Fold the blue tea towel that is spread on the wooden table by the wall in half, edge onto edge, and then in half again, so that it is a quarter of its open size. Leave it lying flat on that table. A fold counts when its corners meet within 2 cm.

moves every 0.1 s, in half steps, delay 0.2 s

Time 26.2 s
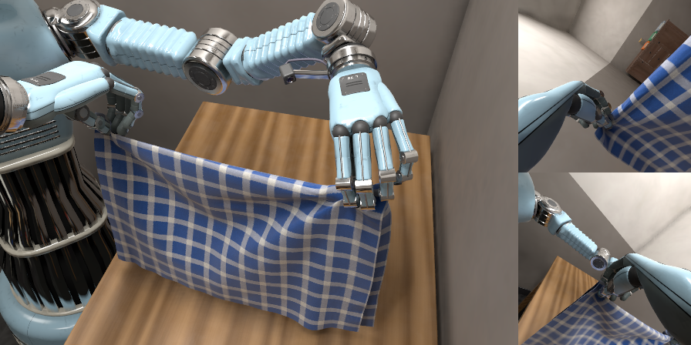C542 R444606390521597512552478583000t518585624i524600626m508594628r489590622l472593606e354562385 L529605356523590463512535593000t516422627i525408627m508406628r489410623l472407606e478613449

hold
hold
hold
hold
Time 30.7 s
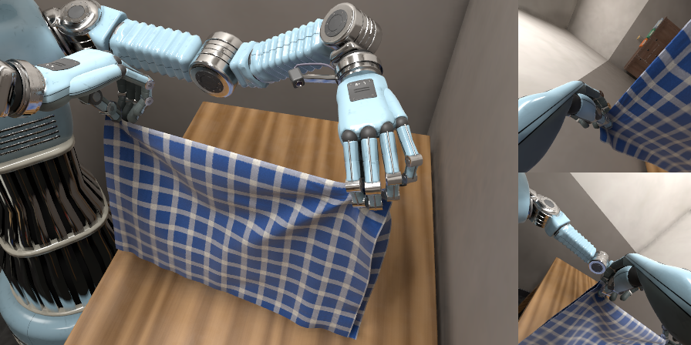C542 R447606400521597511551480584000t518586624i524601627m508595628r489590622l472593606e355559388 L534612365524591466511532594000t516421627i525408627m506406628r489410623l472407606e480618455

R520534552 L523530549506500500500
R519536555498500501500 L519530550506500500500
R517538551498500501500 L519530550506498500500t501479491
R516536547498498501500 L518530547
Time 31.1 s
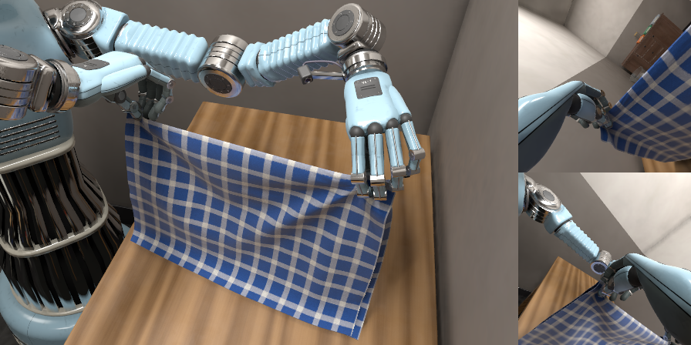C542 R452614411520598509550482584000t518586624i524601627m508595628r489590622l472593606e359558392 L539619376524592470511529595000t517421627i526408627m508406629r489410623l472407606e483623462

R514532542 L516526541504498501500
R510522530498500501500 L510518528
R505514520 L506510517502500499500
R501506510 L503504509
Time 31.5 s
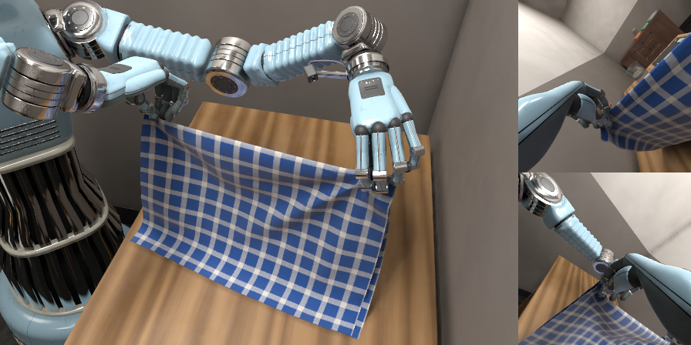C542 R455621419519598508550484585000t518586624i524601627m508595628r489590622l472593606e363558394 L542625384524593473509526596000t517421627i526408627m508406629r489410623l472407606e484627468

hold
hold
hold
Lt500483493i497508497m498509497
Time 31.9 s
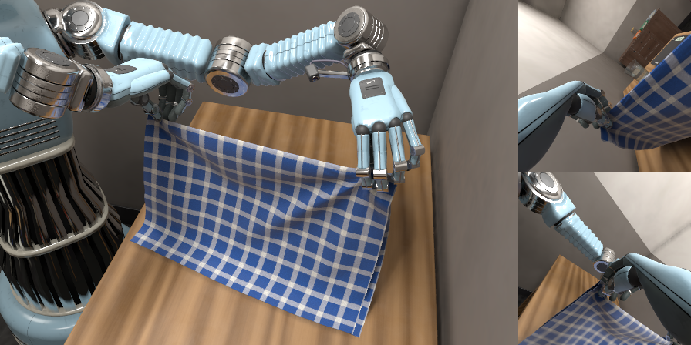C542 R456622421519598508550484585000t518586624i524601627m508595628r489590622l472593606e363559394 L543625386525593473510525596000t517421627i526408627m508406629r489410623l472407606e484627468

Lt500482493i497509497
Lt501481492i497510497m498510497
Lt501479491i496511496m498510496
Li496511496
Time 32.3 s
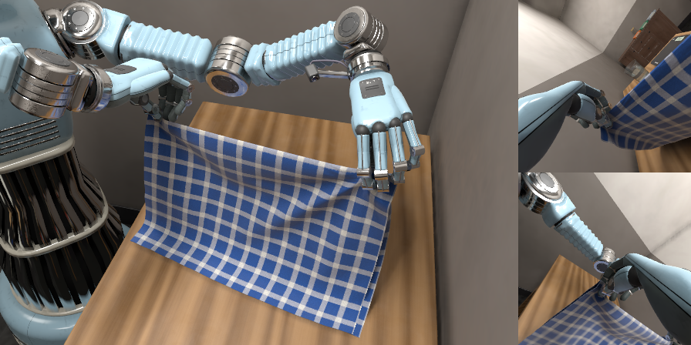C542 R456622420519598508550484585000t518586624i524601627m508595628r489590622l472593606e363559394 L543625385525593473510525596000t517421627i526408627m508406629r489410623l472407606e484627468

Lt501481492i497510497
L500500500t501480491i498511496
Lt501479491
hold
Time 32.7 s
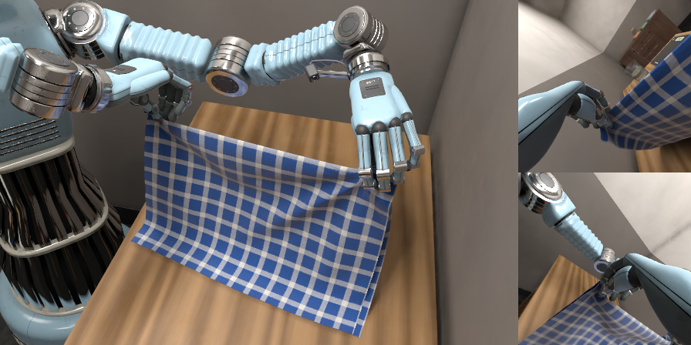C542 R456622420519598508550484585000t518586624i524601627m508595628r489590622l472593606e363559394 L543625385525593473509525596000t517421627i526408627m507406628r489410623l472407606e484627468

hold
L498498501
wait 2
R498500501 L501500502
R500506506 L503504508t501483493i497508497m499509497
R503512516 L505510515502500499500t501485494i497508498
R508522531 L509520527503498501500t501483493
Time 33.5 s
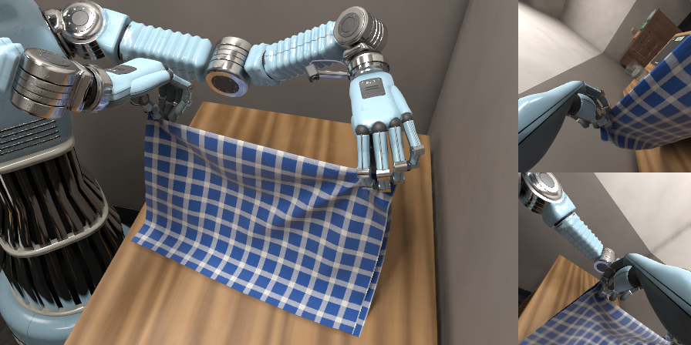C542 R456622421519598508550484585000t518586624i524601627m508595628r489590622l472593606e364559394 L543626386525593473509525596000t517421627i526408627m507406629r489410623l472407606e485627469

R514534542502502499500 L515530537503498501500t501481492i498510497m499510497
R519546555 L519538550504498501500t501479491i497511496
R521554562502502499500 L522544558506498500500m499510496
R523558566 L523550562506498500500
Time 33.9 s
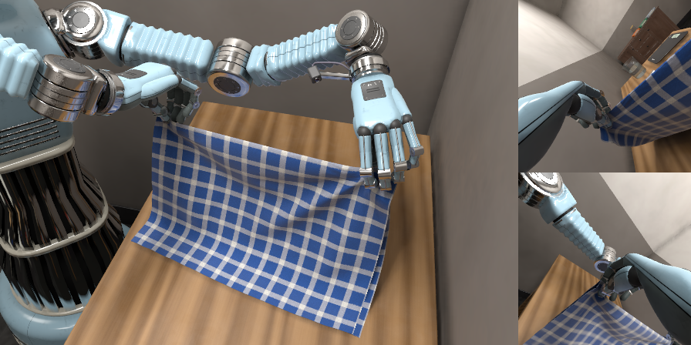C542 R459630430519598509551483584000t518586624i524601627m508595628r489590622l472593606e368561394 L546632394524594476508523597000t517421627i525408627m507406629r489410623l472407606e485631474

R523558566502502499500e541528507 L522554560505498503500
R522562564502502499500e542534507 L522556560505498503500t502479491i498512496
R519562563502502499500e541542503 L522558560506498500500
R519564563e542550500 L522560558506498500500
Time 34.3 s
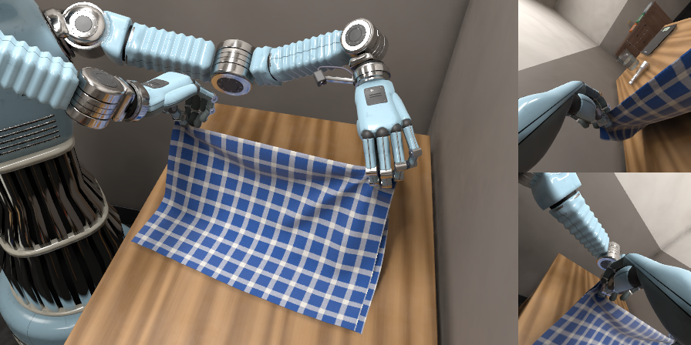C542 R465645446519598509552482584000t518586624i524601627m508595628r489590622l472593606e377568396 L552646409524595480506519598000t516421626i524408627m507406628r489410623l472407606e485635482

R521566561502502499500e542556500 L521562556505498503500
R520566559e540560501 L521564554505498503500
R519570557501502497500e540568501 L520568552506498500500
R518568553503502497500 L519566549506498500500
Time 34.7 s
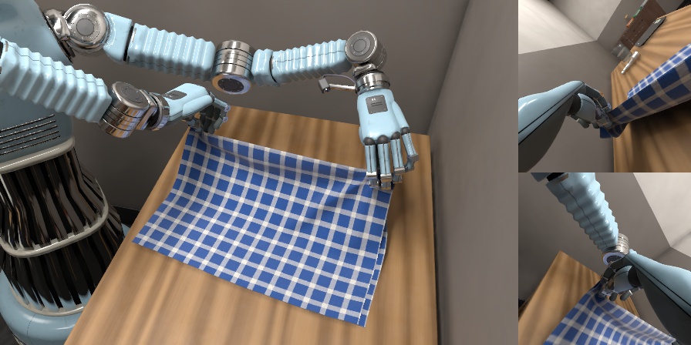C542 R469658457518598510553482583000t518586624i524601627m508595628r489590622l472593606e386579397 L556658420523596484505516599000t516421626i524408627m507406628r489410623l472407606e485639488

R515568550 L517566545
R512564542 L515560537504500501500
R510556535 L511554532504498501500
R509544527501502497500 L508542525
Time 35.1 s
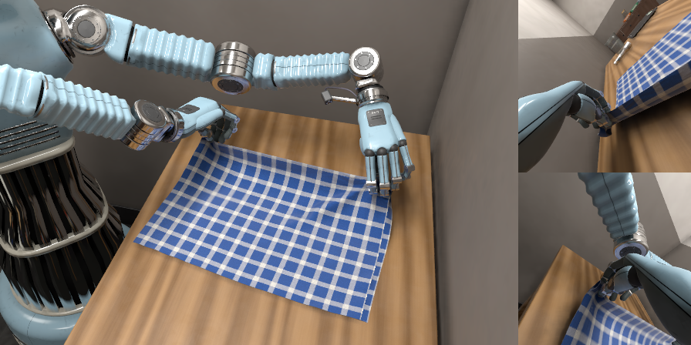C542 R474674468519597511553480582000t518586624i524601627m508595628r489590622l472593606e394594398 L560674431522597487504512599000t516421626i524408627m507406628r489410623l472407606e484640490

R505536521 L506534519
R503526514 L504524511502500499500
R501516508 L503514508
R499506504
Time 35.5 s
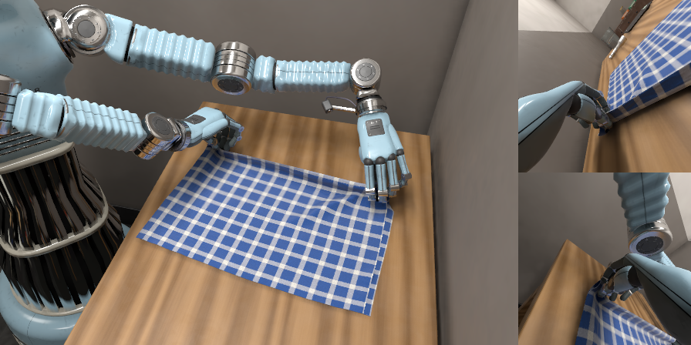C542 R475681472520597511554479582000t518586624i524601627m508595628r489590622l472593606e397604399 L561681435522597489503511599000t516421626i524408627m507406628r489410623l472407606e484640490

L500500500
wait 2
Rt500516492m498491497 Lt502480491i498511496
Rt499506498i500499500m499498499r500508501l499507501 Lt501489496i500502499m500501498r500492501l499493502
Rt499486503i501511501m501513500r500519502l499517502 Lt500508501i501484501m500487500r500481501l497479502
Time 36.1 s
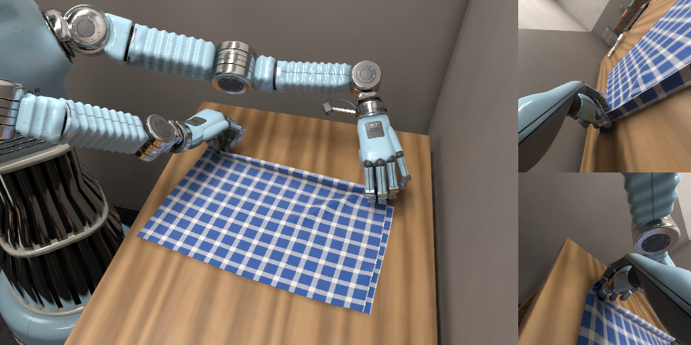C542 R475681472521597511554479582000t518586624i524601627m508595628r489590622l472593606e397604399 L562682435522597489503511599000t516421626i524408627m507406628r489410623l472407606e485639489

Rt499474504i501520501m500520500r500526501l499525501 Lt500519502i501476502m500480500r500475501l500474501
Rt499473503i500519500m499526499l501519500 Lt500523502i500477501m499474499r500481500l501482500
Rt499481501m499515499r500512499l501514498 Lt500515501i499483499m500483499r500488499l502487498
Rt499490500m499508499r500508498l501509498 Lt500507500i499490498r500492499l501492498
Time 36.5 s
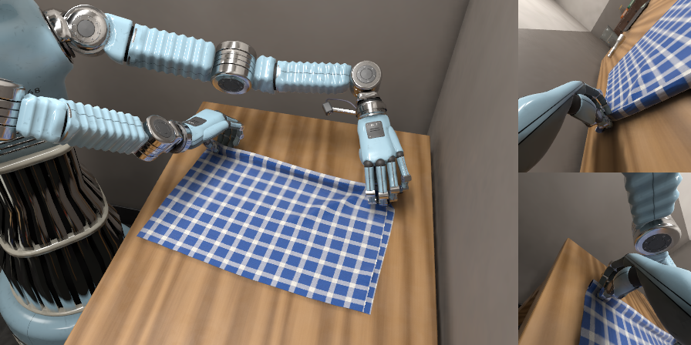C542 R475682473520597511554479582027t517569628i525616628m508610628r489612624l471614608e397605399 L562682435523597489503511599025t517431628i526390629m507390628r489388624l471384608e485639489

Rt500496499 Lt499507500i499495499r500494499
R499504498t501500496m500501500r500503499 Lt500503498i500499500
Rt502504495 Lt500499498
Li500501500
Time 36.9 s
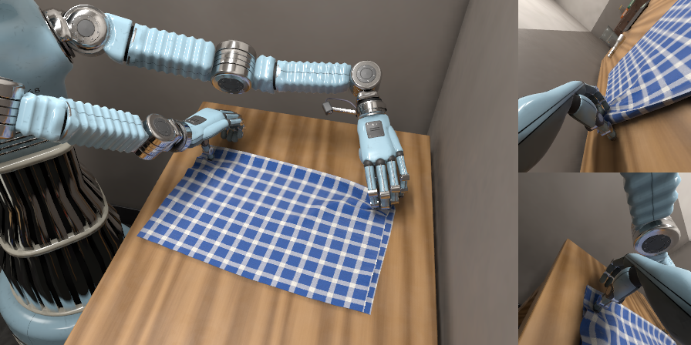C542 R475681473520597511554479582051t516555628i524622627m506622627r489622622l472625606e397605400 L562682435523597489503511599052t516446629i525377627m507378627r489378623l472374606e485639489

Rt499494500 L498498501
Rt498489501
hold
hold
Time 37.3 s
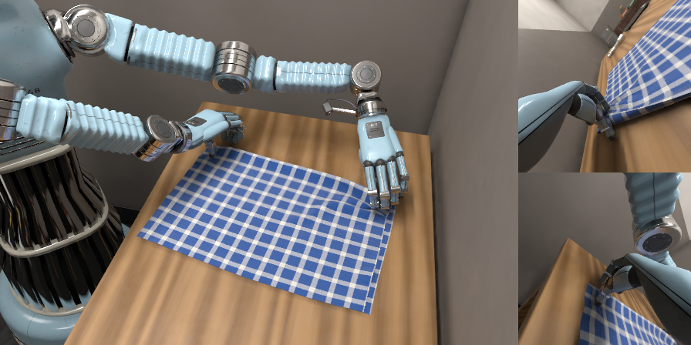C542 R475682473520597511554479582044t517562627i524622627m507622627r489623622l472625606e397605399 L562682435522597489503511599050t516444628i525378627m507378627r489377623l472374606e485639489

hold
Rt500498500
Rt500498500
Rt499497500
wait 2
Rt500499500
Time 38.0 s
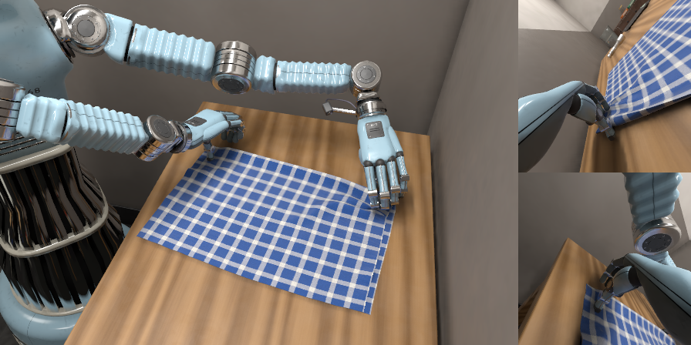C542 R475682473520597511554479582051t516555628i524622627m507622627r489623622l472625606e397605399 L562682435522597489503511599050t516444628i525378627m507378627r489377623l472374606e485639489

R498498501 L500498500
R497492499501502502500 L499490503
R497482497 L497480503499498498500
R496466493500506500500t500501500 L496466506497494497500
R498454488501510502500 L492454507497490497500
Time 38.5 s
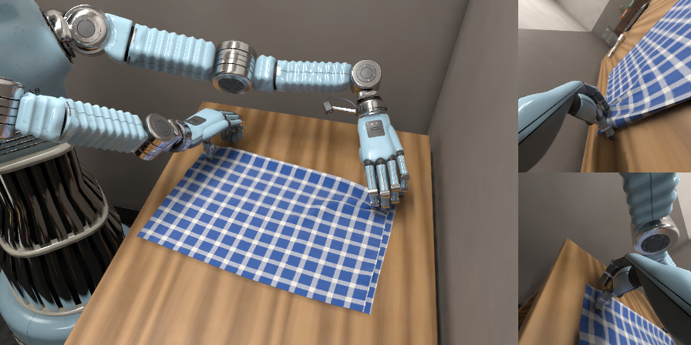C542 R475680472520597511555479581051t516555628i524622627m507622627r489623622l472625606e397603399 L562680435523597489502511599050t516444628i525378627m507378627r489377623l472374606e484641491

R507452477499518503500 L484452503501484502500
R516456467497524503500 L482458498506480511500
R523468461497528503500 L482468491508476516500e498498524
R526478459497530503500 L482476491509476520500
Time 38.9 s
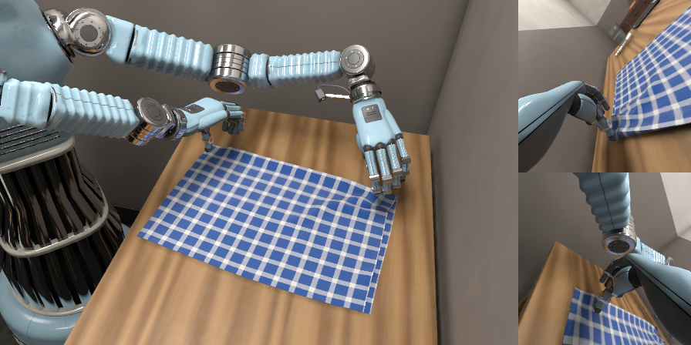C542 R477670467519598508565481573050t516555628i524622627m507622627r489623622l472625606e393595396 L559670436522597493491509599050t516444628i525378627m507378627r489377623l472374606e482646499

R528484457495528504500 L483482493508476523500
R528488457495528504500 L483488493508474523500
R529490456495530504500 L483492493508474523500
R529494454497530503500 L482492496505474521500
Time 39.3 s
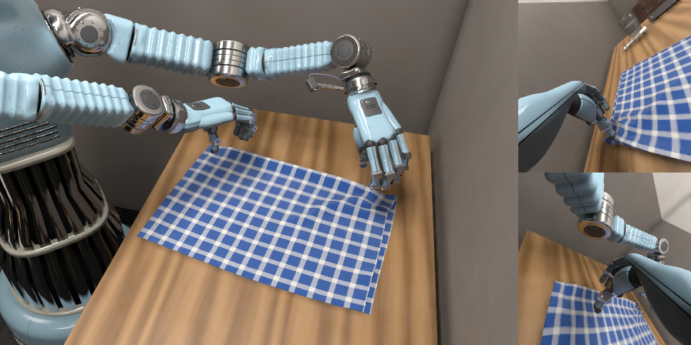C542 R483666458517599501581486557050t516556628i524622627m507622627r489623622l472625606e391594395 L555667435506600503471499596050t516444628i525378627m507378627r489377623l472374606e482644502

R528496451497530503500 L478494499503472520500
R528498446497530503500 L477498500502472518500
R527500442497532505500 L473500503499470517500
R527502436499534504500 L470504506499470515500
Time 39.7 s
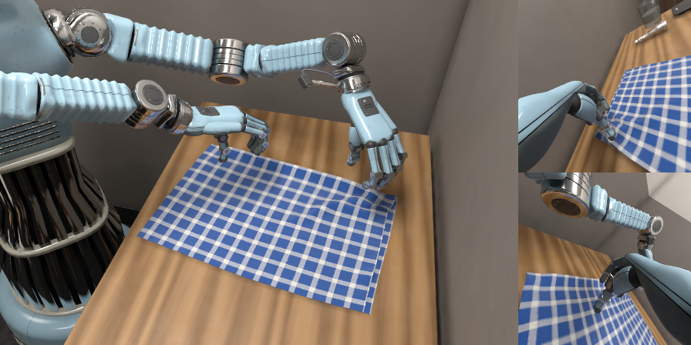C542 R489666446513599495592490537050t516556628i524622627m507622627r489623622l472625606e392594395 L550666434490599505452490587050t516444628i525378627m507378627r489377623l472374606e482644504

R523504431499534504500 L465508510499470511500
R521508425501534504500 L463508515499470504500
R518512422501534504500 L460510520498470501500
R517514418504534505500 L456514521499472496500
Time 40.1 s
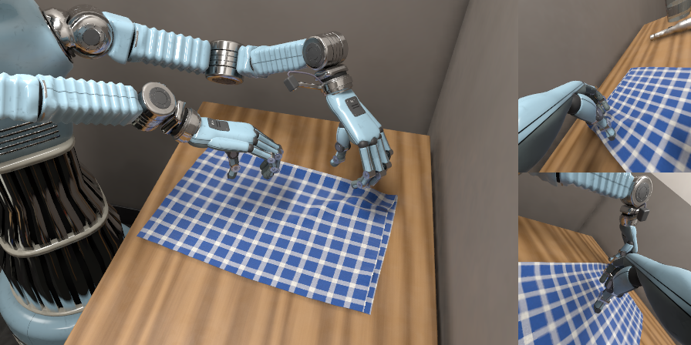C542 R494667431507599493599494512050t516556628i524622627m507622627r489623622l472625606e392596395 L542667436482598501433487573050t516444628i525378627m507378627r489377623l472374606e478649511

R513516415506534504500 L455516524499472492500
R510518412505534503500 L452518527501474489500
R508518413505534503500 L453518529504474488500
R508518417505532503500 L455518528506476487500
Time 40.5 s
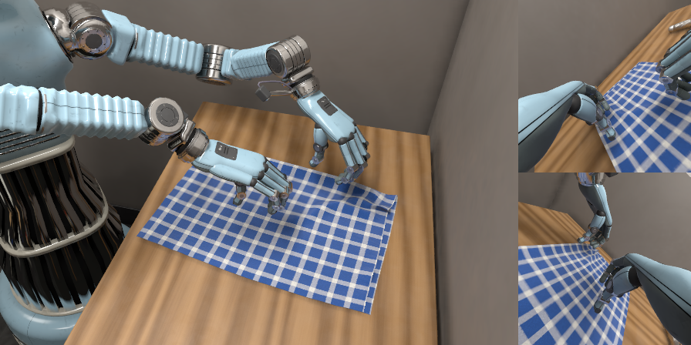C542 R497671412502600496599497486050t516556628i524622627m507622627r489623622l472625606e392600394 L532671442488599497418492557050t516444628i525378627m507378627r489377623l472374606e470657521

R507516428504526501500 L462516524505480490500
R504512444502520499500 L468514519505484490500
R502508461502514499500 L477510512504488492500
R502504474502510499500 L484506508503492497500
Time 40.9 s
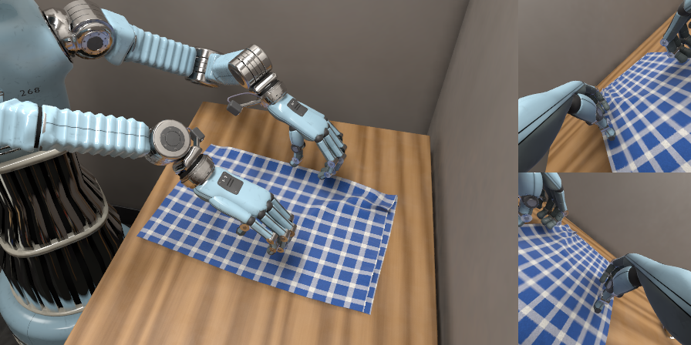C542 R499675396500600499594500466050t516556628i524622627m507622627r489623622l472625606e393605393 L525674447499600499409499542050t516444628i525378627m507378627r489377623l472374606e464662527

R500502487 L493502504
hold
hold
hold
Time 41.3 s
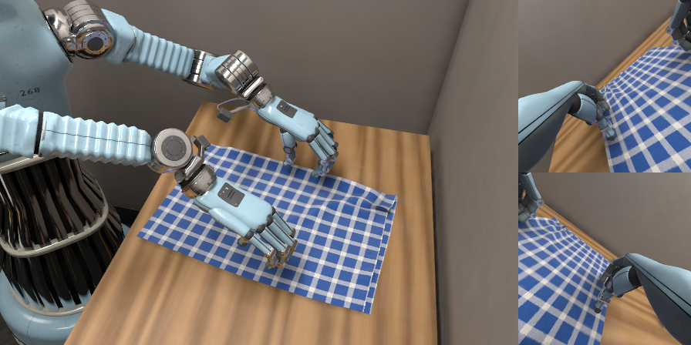C542 R499675393500600500592500461050t516556628i524622627m507622627r489623622l472625606e393606393 L523675448500600500408500539050t516444628i525378627m507378627r489377623l472374606e463663527

R497504497 L497504503
R496510495 L496510506
R494520494500498500500 L494520508
R491528492 L493528511
R492530494500498500500 L494532508
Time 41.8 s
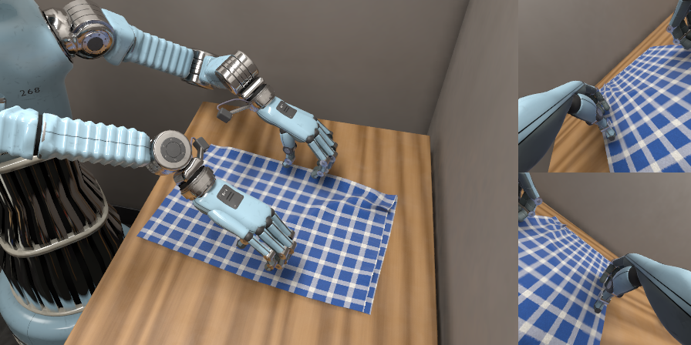C542 R499677392500600500592500462050t516556628i524622627m507622627r489623622l472625606e393607392 L522677449500600500408500539050t516444628i525378627m507378627r489377623l472374606e461664528

R496530499 L496532506
R498524501 L499524503
R498514501 L500512500
L500510500
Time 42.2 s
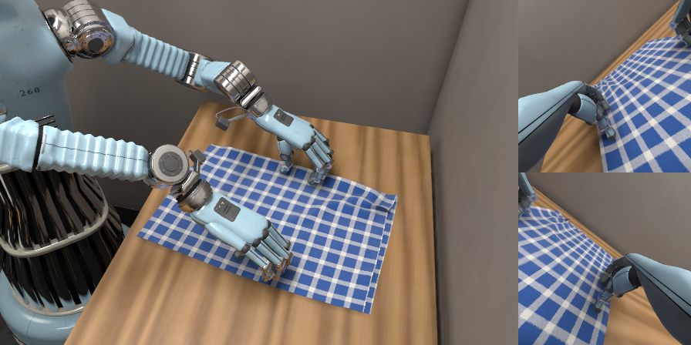C542 R497684391500600500593500463050t516555628i524622627m507622627r489623622l472625606e392611392 L521684451500600500408500539050t516444628i525378627m507378627r489377623l472374606e457667530

R500512500
Rt501500500 Lm499500500
hold
Rt501505500i501495501m500495501r500495500l500495500 L500510500t500496499i500505500m500505500r500505500l500505500
R500510500
Ri500495500m500495500r500495500l500495500 L500508500t500495499i500505500m500505500r500505500l500505500
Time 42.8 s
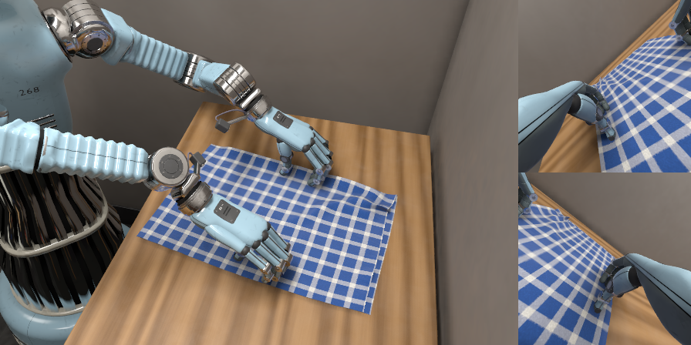C542 R497684391500600500593500463050t516556628i524623627m507622627r489623622l472625606e393611392 L521684451500600500408500539050t516444628i525378627m506378627r489377623l472374606e457667530

Rt500505500i500495500m500495500r500495500l500495500 Lt500495499i500505500m500505500r500505500l500505500
R498510501t500504499i500495500m500495500r500495500l500495500 Lt500495499i500505500m500505500r500505500l500505500
Ri500495500m500495500r500495500l500495500 Lt500495499i500505500m500505500r500505500l500505500
Rt500504499i500495500m500495500r500495500l500495500 Lt500495501i500505501m500505500r500505500l500505500
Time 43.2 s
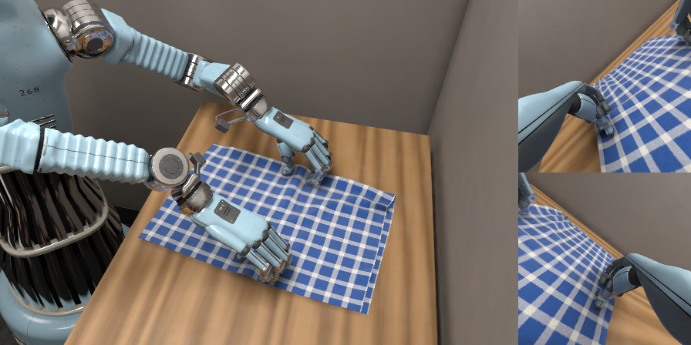C542 R497684391500600500593500463038t516561627i525616627m507616627r489615622l472617606e393611392 L521684451500600500408500539035t516436627i525384626m506385627r489385623l472382606e457667530

Rt500505499i500495500m500495500r500495500l500495500 Lt500495500i500505501m500505500r500505500l500505500
Rt500505500i500495500m500495500r500495500l500495500 Lt500495500i500505501m500505501r500505500l500505500
Rt500505501i500495500m500495500r500495500l500495500 Lt500494499i500505500m500505500r500505500l500505500
Rt500505500i500495501m500495501r500495500l500495500 Li500505500m500505500r500505500l500505500
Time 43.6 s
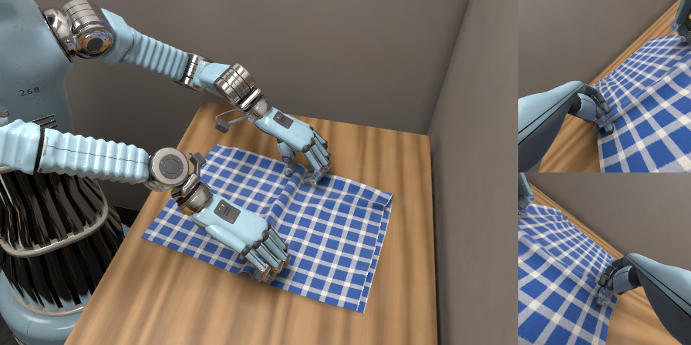C542 R498684391501600500593499463028t516566626i525611627m507611627r489609622l472612606e393611392 L521684451501600500408501539025t516431627i525389627m506390627r489390623l472388606e457667530

Rt500506500i500495501m500495501r500495500l500495500 Li500505501m500505500r500505500l500505500
Ri500495500m500495500r500495500l501495500 Lt500499500i500504501m500505500r500505500l500505500
Ri500495500m500495500r500495500l501495500 Li500504500m500505500r500505500l500505500
Rt500501499i500495500m500495500r500495500l500495500 Lt500502501i500505500m500505500r500505500l500505500
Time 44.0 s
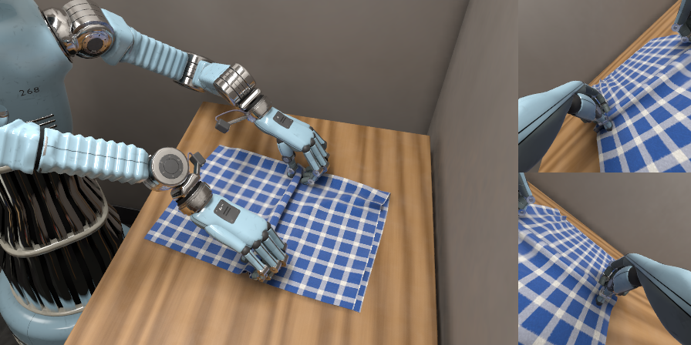C542 R498684391500600500593500463015t516573627i525605627m507604627r489602622l472605606e393611392 L521684451501600499408501539013t516425627i525394627m506397627r489397623l472395606e457667530

Rt500502499i500495500m500495500r500495500l500495500 Lt500505501i500505500m500505500r500505500l500505500
Ri500495500m500495500r500495500l500495500 Li500505500m500505500r500505500l500505500
Ri500495500m500495500r500495500l500495500 Li500505500m500505500r500505500l501506500
Ri500494500m500495500r500495500l500495500 Li500505500m500505500r500505500l501506500
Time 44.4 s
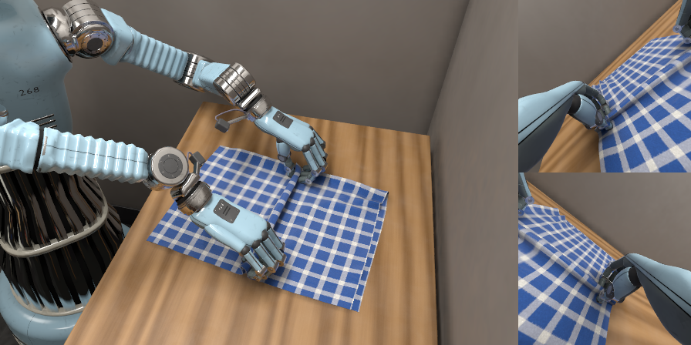C542 R497684391500600500593500463010t516573627i525600627m507599627r489597622l472599606e392611392 L521683451500600500408500539010t516426627i525400627m507401627r489403623l472401606e458667530

Ri499494500m500494500r500496500l500496500 Li500505500m500505500r500505500
Ri499499500m499499500r500498500l500499500 L498508501i500505500m500506499l500502500
Rt501510498i499496499m499497499l500499500 Li500505500m500502499
Rt501516495i498492497m499495498 Lt500499500i500501500
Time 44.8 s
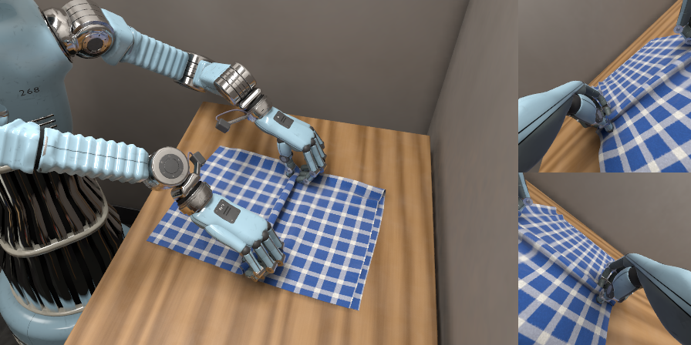C542 R497683391500600500593500463007t516572627i525596628m507596628r489591622l472593606e393611392 L521684451500600500408500539008t516430628i525406627m507406628r489409623l473407606e458667530

Rt502520492i498488496m500494497 Lt500492498i499503499m499503499
Ri498489496 Lt501486496i498507497m499505498
Lt502482494i497510496m499507498
Rt501514494
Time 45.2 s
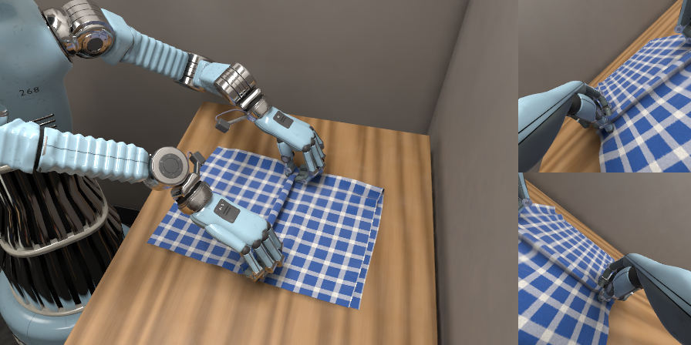C542 R497684391500600500593500463000t517579626i525595627m507596627r489591622l472593606e393611392 L521684451500600500408500539004t516428627i525408627m506407627r489410623l472407606e458667530

Li498508497
hold
hold
R499508498t501515494i498491497m499494498l500501500
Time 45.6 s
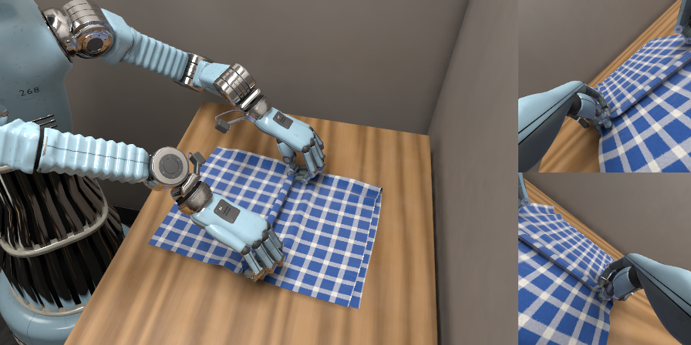C542 R497684391500600500593500463000t517579626i525595627m507597627r489591622l472593606e392611392 L521684451500600500408500539001t517425625i524408627m506408626r489410623l472407606e457667530

R499506498t500508497i499498499m500500499r500506501l500506501 Lt500487497
Rt500495501i500511500m500511500r500515501l497517501
Rt500486501i500519500m500514500r500519501l500522500
Rt500485501i500520500m500516500
Rt500486500i499514500m499515500r500511499l502511499
R500506500t500490498i499505500m499512499r500508499
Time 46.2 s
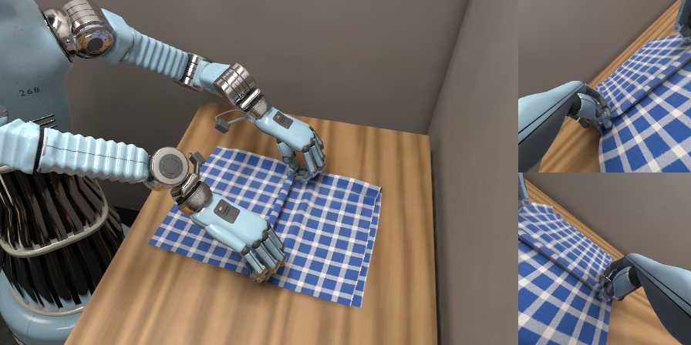C542 R497684391500600500593500463023t517571626i525612627m507610627r489609624l471614607e392611392 L521684451500600500408500539001t517425626i524408627m506408626r489410623l472407606e457667530

Rt500496498r500505499
Rt501500499m500504500
Rt500500501i501499501m500501501
Rt499499503m501500501
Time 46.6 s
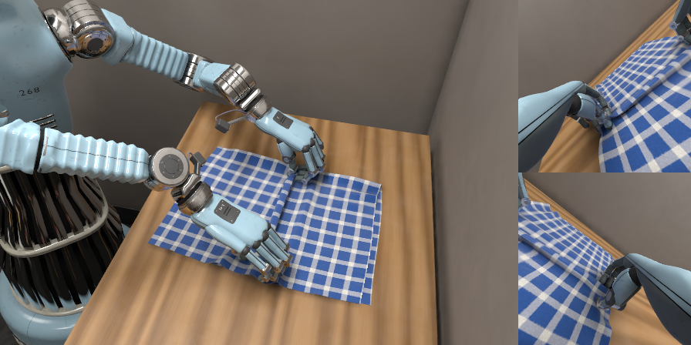C542 R497684391500600500593500463039t517564624i524617627m506621626r489617623l472619607e393611392 L521684451500600500408500539000t517425626i524408627m506408626r489410623l472407606e457667530

R498502501t499498502m501499501
R497500499m500497500
R499494498t501501494m500496500
R506490498t500502497m500496500
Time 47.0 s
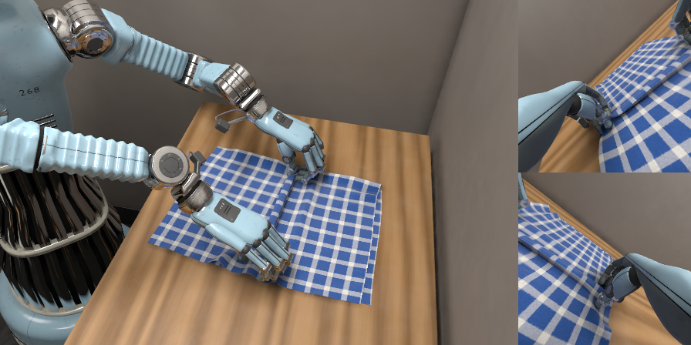C542 R497683391500600500593500463040t516562627i525616628m507620627r489617622l472619607e392610392 L521684451500600500408500539000t517425626i524408627m506408626r489410623l472407606e457667530

R509494497t500497500
R508504497
R502510499
R500512500
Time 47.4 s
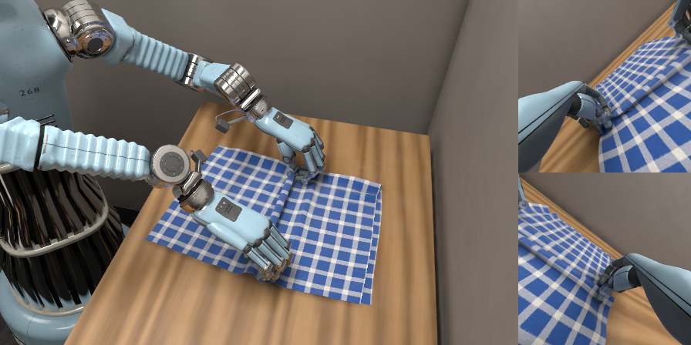C542 R499682391500600500593500463033t517566626i525616628m507616627r489617622l472619607e393611392 L521684451500600500408500539000t517425626i524408627m506408626r489410623l472407606e457667530

R500512500
R500510500
Rt499497500i499500500
Ri499501500
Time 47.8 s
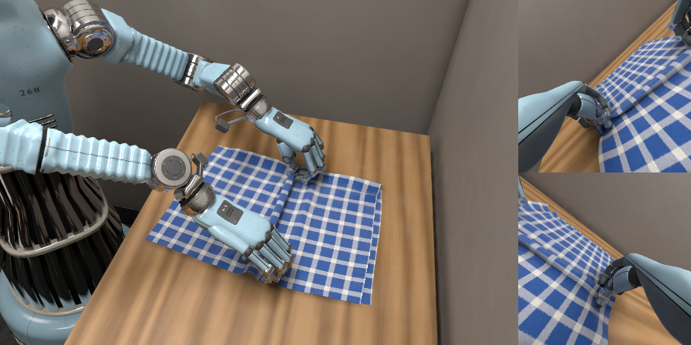C542 R499684391501600500593500463035t517564627i525616627m507616627r489617622l472619607e393612393 L521684451500600500408500539000t517425626i524408627m506408626r489410623l472407606e457667530

hold
Rt499497500
Rt500504499i500495500m500495500r500495500l500496500
hold
Rt500505499r500495500l500496500
Rt500504502i500495501m500495501r500495500l500495500
Rt500504500r500495500
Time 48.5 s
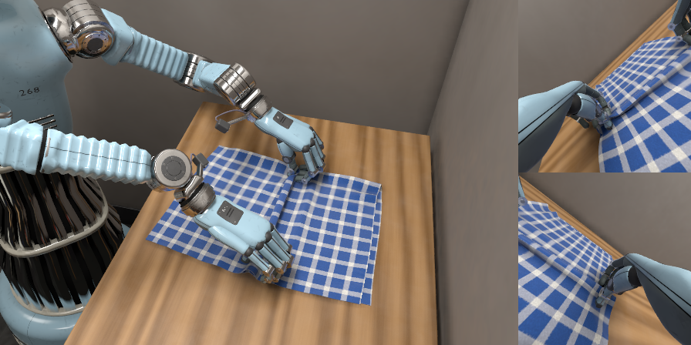C542 R499684391501600500593499463028t516567626i525612627m507612627r489613622l472616607e393612393 L521684451500600500408500539000t517425626i524408627m506408626r489410623l472407606e457667530

Rt500505499i500495500m500495500r500495500l500495500
Rt500504499i500495500m500495500r500495500l500495500
Ri500495500m500495500r500495500l500495500
Ri500495500m500495500r500495500l500495500
